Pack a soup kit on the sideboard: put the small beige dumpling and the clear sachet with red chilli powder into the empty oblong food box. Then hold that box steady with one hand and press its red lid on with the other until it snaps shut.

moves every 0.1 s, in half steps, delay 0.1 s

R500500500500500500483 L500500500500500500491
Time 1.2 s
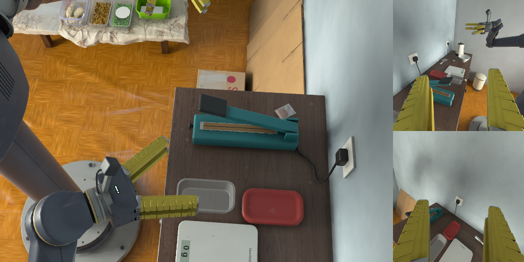C566 R491701318589518543545486412110e417734221 L485726432517515403405478480110e413775504

R502508502500502502500 L506506497502498502500
R504524504500502504466 L517516494504492502482
R509546507499504508500 L533532490509486505500
R513570509500508514460 L549548485513480507472
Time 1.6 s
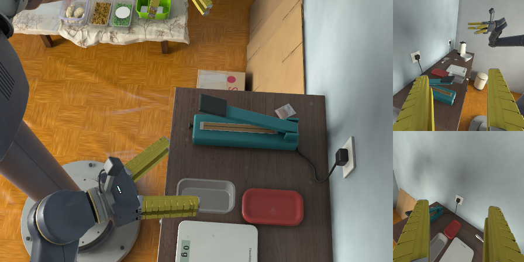C566 R492706318589521541544487411107e418736222 L489730431522519404406477474106e413775504

R517588512500510516460 L565558483515472508500
R517596512500512518460e510556533 L572566480517468510478e513506489
R517600512500512520460e510558537 L572570478519468510500e519506486
R518602514500512520467 L574570480519468510490e522506483
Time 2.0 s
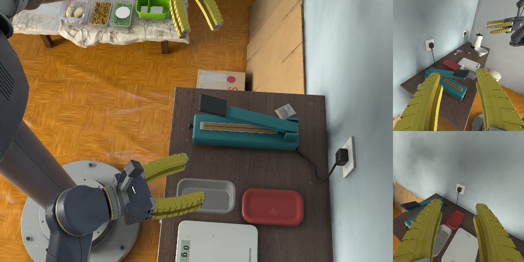C566 R496726321588533534538493408057e420747229 L503744426539532414416475452074e416776502

R514600515498512520500 L574568480519466510500e528506481
R509600513498512520500 L574570480519466512491e534506476
R497596510500512518500 L572570480519466510500e537508470
R479594508500512518500 L572570480519466510500e542510463
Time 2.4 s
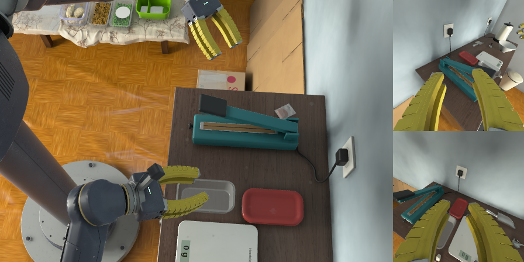C566 R498748324585545526531497405038e419759236 L519759422554547430432477431059e423778497

R462590506500510518500 L572570480519466510500e548510457
R451588507500510518500 L572570480519468510500e551510450
R450576505500510514500 L564562481517470510500e547510451
R458562505499508512500 L553550484515474508500
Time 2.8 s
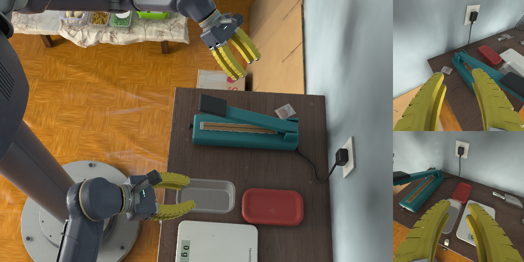C566 R488767325581555520523501403038e413769239 L534773418564559451451482415059e433780487

R464552502499506512500 L545542487513478507500e540492476
R468548502499504510500 L541536485511482505500e546454519
R474540503499504508500 L533530490511486505500e550422549
R480532502499504506500 L525526493508488503500e552410551
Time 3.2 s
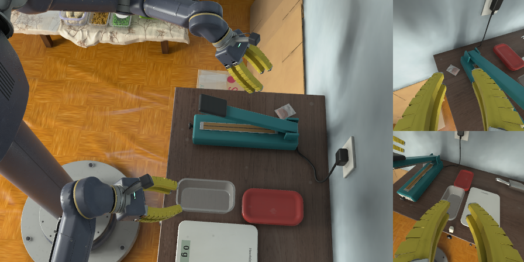C566 R482776326578560517520502402038e409773241 L543781415567565464462488408059e440776486

R480530502501504506500 L523524493506490503500e553406542
R480528502501504506500 L523524493504490504500e556400534
R480528502499502506500 L523524493505490506500e561396521
R480530502499502506500 L523524493507490505500e563394509
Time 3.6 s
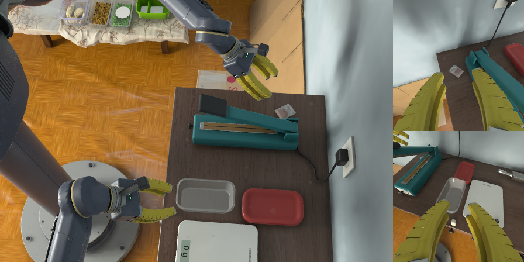C566 R478783326576564515517502401038e405777242 L548786413568568473470492405059e451756495

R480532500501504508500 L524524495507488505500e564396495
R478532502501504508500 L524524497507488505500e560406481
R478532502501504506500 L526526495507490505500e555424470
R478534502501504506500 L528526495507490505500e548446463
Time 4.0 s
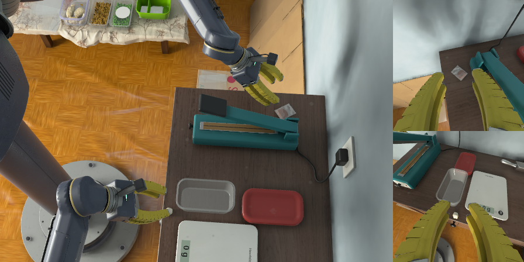C566 R473790327572568513514503401038e400781244 L554792412568572483480496402059e467732492

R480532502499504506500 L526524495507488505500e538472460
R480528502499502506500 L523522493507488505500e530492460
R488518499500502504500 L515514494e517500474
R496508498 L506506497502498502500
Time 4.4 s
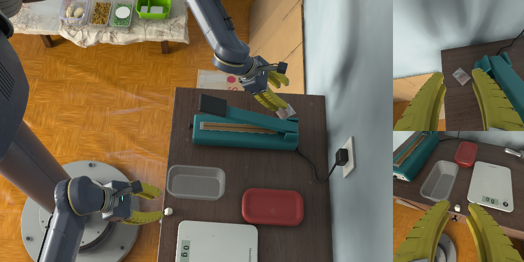C566 R469796327570571511512504401038e397783245 L559797411566574491487499401059e474728485

hold
hold
R502506500499502508500 L504504500
R506510501498504516497 L508510499
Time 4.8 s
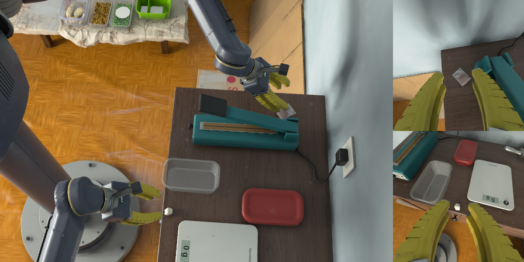C566 R469797327569571511511504401038e397783245 L559797411566574491487500401059e474728484

R510518501499506526500 L516518498
R512524501498508536497 L520524498
R516528500497508545497 L526530497
R517530504497508549500 L528534495
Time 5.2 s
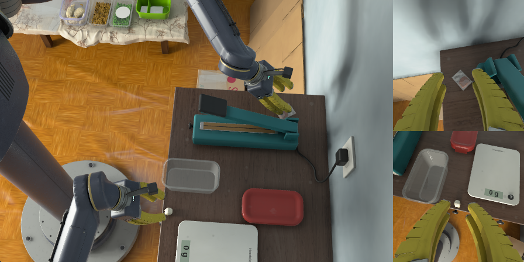C566 R471801327553585507505504400036e404783250 L563802410566575491487500401059e475730482

R516530502495510549500 L526534497
R516530502495510549500 L520534498
R514530502497510547500 L514530498
R510530501498508540500 L508526499
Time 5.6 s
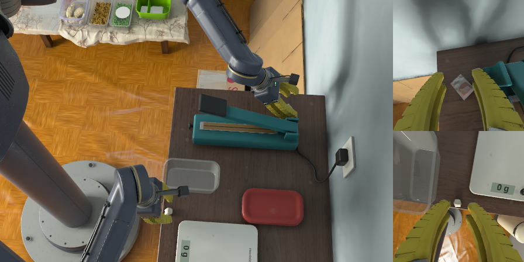C566 R475808328520598501497502400036e420777255 L568809410566575491487500401059e476735477

R508530501499506530500 L504524500
R504530502498504518500e510504519 L502522500
R502530502499502508500e494518517 L500516498
R500530500 L500514500
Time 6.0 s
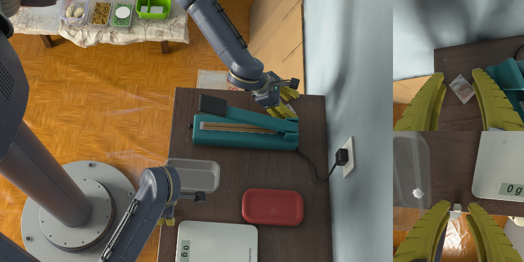C566 R476815328500600500493500400036e427774260 L569814409566574491487500401059e476739474

R500522500 L500510500
R500514500 L498508500
R500510500
hold
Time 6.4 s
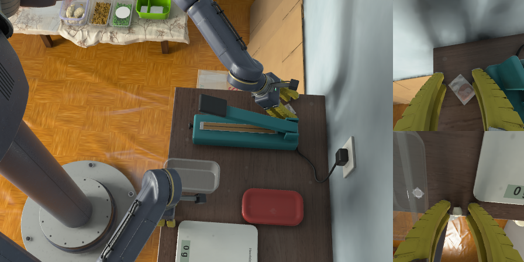C566 R476818328500600500492500400036e426776260 L569815409567574491487500401059e476740474

hold
R500510500500500500490 L498508500500500500490
R500510500500500500490 L498508500500500500490
R500510500500500500490 L500508500500500502490
hold
R500510500500500500467 L498508498500500500460
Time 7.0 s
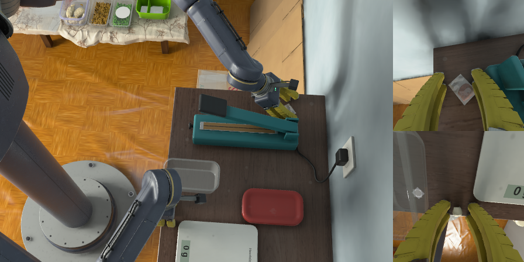C566 R476817328500600500493500400033e426776260 L569815410566574492487500401053e476740474

L498508498500500500490
L498510500500500500490
L500510500500500500490
L498510502500500500490
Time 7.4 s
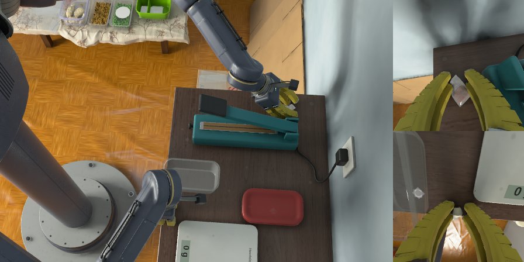C566 R476818328500600500492500400011e425776260 L569815409567574492487500401017e476740474

L498508500500500500492e502496498
L498508500500500500493
hold
hold
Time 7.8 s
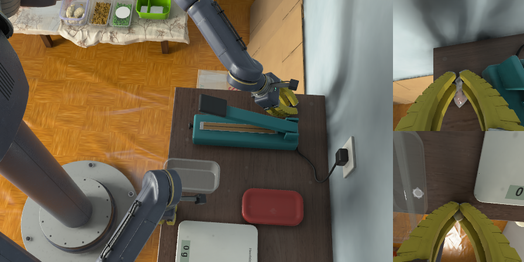C566 R476819328500600500492500400000e425777261 L569815409567574492487500401007e476739474

hold
hold
hold
L500508500
hold
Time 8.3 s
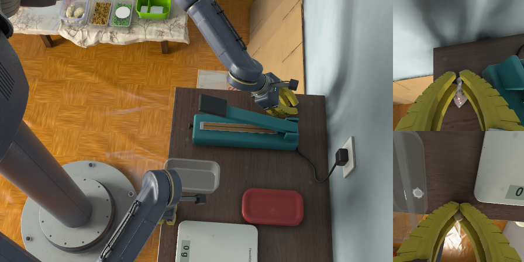C566 R476819328500600500492500400000e425777261 L569815409567574492487500401007e476739474

hold
hold
hold
hold
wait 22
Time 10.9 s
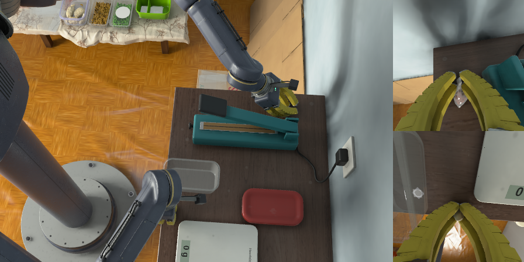C566 R476819328500600500492500400000e425777261 L569815409567574492487500401007e476739474

hold
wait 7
R500496500 L500502500
R500484500 L500494500
R500462500 L498474500
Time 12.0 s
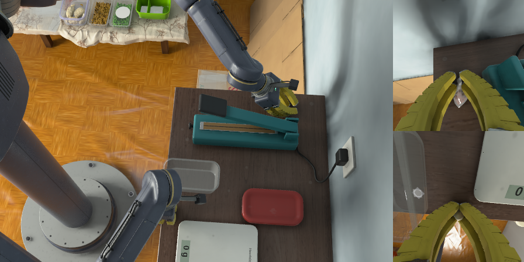C566 R476817328500600500493500400000e426776260 L569815409566574492487500401007e476739474

R502442502500496500500 L498450500
R507430505500486500500e543450489 L493432495502504502500
R511428513500476502500e548448499 L485422488504508504500
R518436520500464502500e547456511 L474414479507516505500
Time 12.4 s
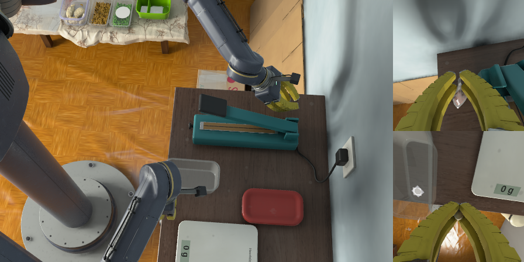C566 R477803329501600500502500400000e434766258 L567801408566575491484502401007e477730478

R523450526500454502500e541470522 L463416472509520509500
R525468527500448500500e535480526 L456418467509524511500
R525480527500446500500e533478525 L452420463511526511500
R525490527500448500500e523490528 L448424464511526511500
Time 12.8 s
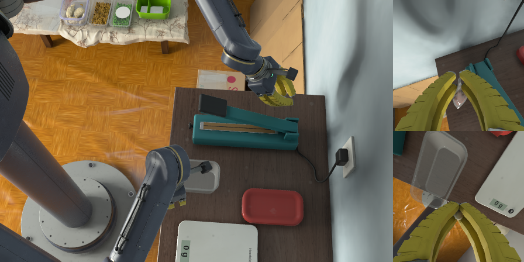C566 R482796334500600500534500406000e440761261 L560785402560579486470506405007e478720480

R525498529500448498500e519498530 L445428458511528513500
R523504528500446498500e517498528 L441434456513532513500
R525504527500446500500e514506533 L436440453515534512500
R525502527502448500500e510510537 L436446453515534512500
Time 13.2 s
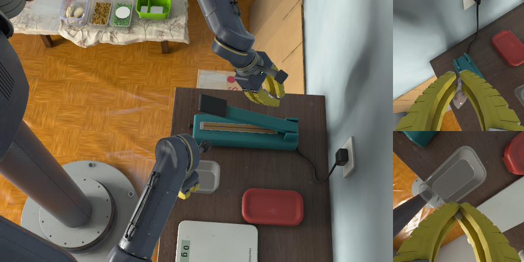C566 R487796340500600499568500427000e445759268 L547770394551584482450512414007e480707481

R523504528500448498500e513500531 L443456456513530513500
R523504530500446498500 L456468467509524511500
R525504527500446500500 L469478477507516509500
R523504528500450500500 L485490490505508506500
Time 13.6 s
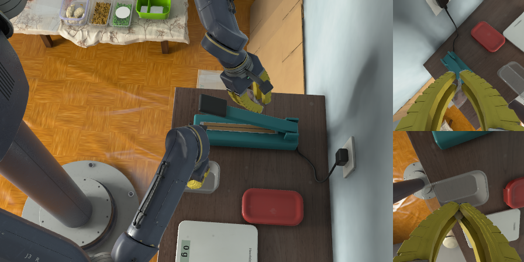C566 R493796347500600500591500460000e448760275 L536762386541589480433514427007e482697477

R523502524500454498500
R516502518500464498500
R509502513500476500500
R505502506502488500500
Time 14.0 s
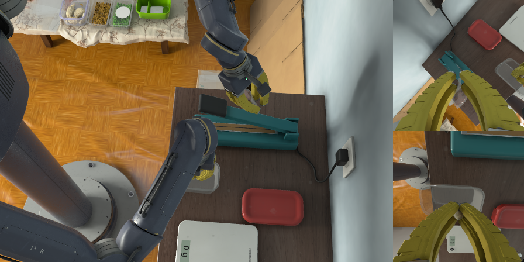C566 R497797351500600500600500491000e449763284 L535761385539590481431514429007e482695476

hold
R500500500
hold
R500500500
R500508500
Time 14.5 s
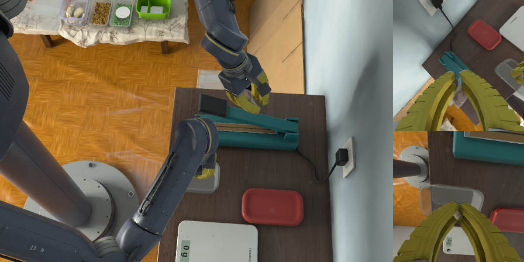C566 R497797352500600500600500493000e449763284 L535761385539590481431514429007e482695476

R500518500
R500534500e482532516
R500546500e472542521
R500556500e468546524
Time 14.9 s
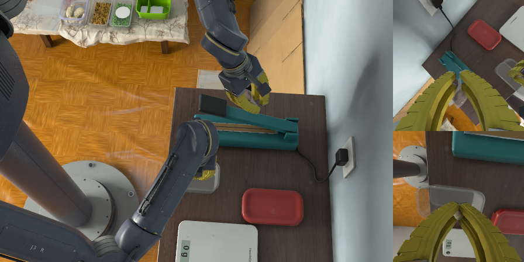C566 R497802352499600501600501493000e445769287 L535761385539590481431514429007e482695476

R500560500e466546524
R498554500e470540521
R498542500e476530517
R500528500
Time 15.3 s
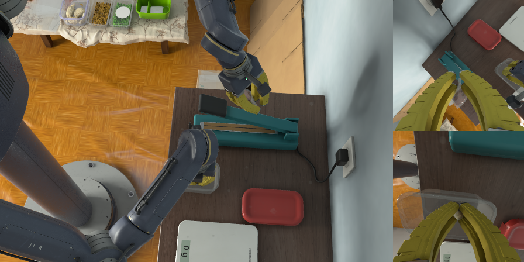C566 R497814352499600501600501492000e439777291 L535761385539590481431514429007e482695476

R500516500498500498526
hold
R500502500500500500500
hold
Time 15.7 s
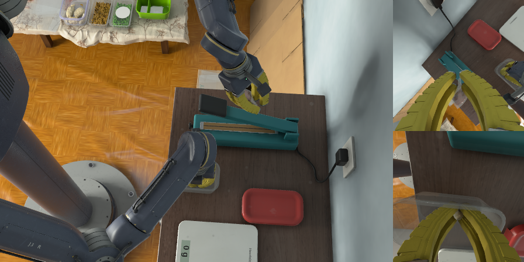C566 R497817352500600500600500493010e438778292 L535761385539590481431514429007e482695476

hold
hold
R498502500
R498490500
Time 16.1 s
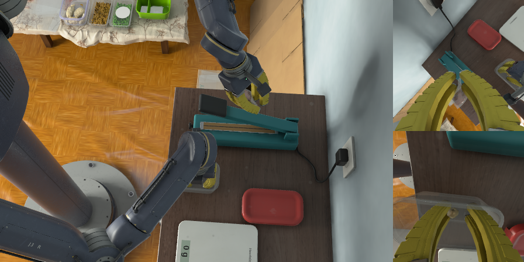C566 R497817352500600500600500493032e438778292 L535761385539590481431514429007e482695476

R500472500
R500446500
R500426498502502498510
R494426497505506493500e523464467
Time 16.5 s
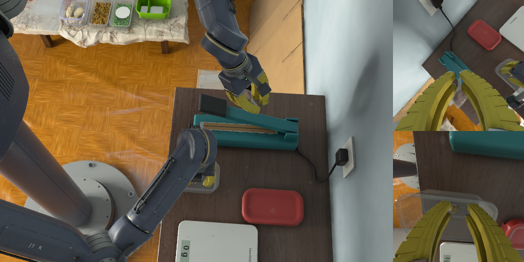C566 R497808352501600500600499492033e443772288 L535761385539590481431514429007e482695476

R488436497511512489520e502484466
R479456496518520482500e472518463
R473472493523526475529e444548466
R469482491527530471500
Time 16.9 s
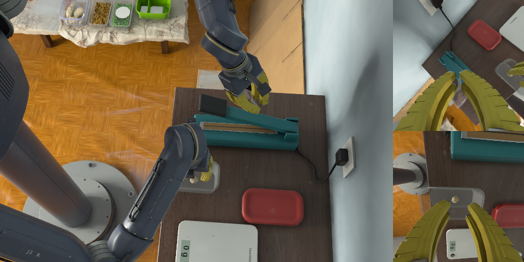C566 R494796351513599509597489481048e438774280 L535761385539590481431514429007e482695476

R469484491527530469517
R469486491527530469500
R469486489527530469510
R469486489527530469500e398566503
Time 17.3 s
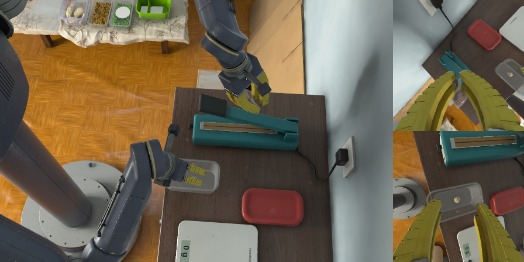C566 R487792349538589523586475456076e420789277 L535761385539590481431514429007e482695476

R469486491527532467504 L500500498
R469490493527532467500 L493502487502506502500
R469498495527532467500 L481506474506514503500
R470510501527532467500 L469512453511522507500
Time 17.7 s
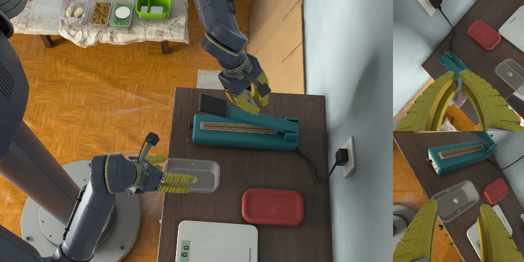C566 R480790347564572527566468432085e396801278 L534761383537591480429514431007e483695474

R471520507529530467503e367540513 L457516436513530511500
R471530511529530467500e361532519 L446522428516536514500
R469534513526532465500 L438530428516538514500
R468534516526532465500 L432540435516538514500
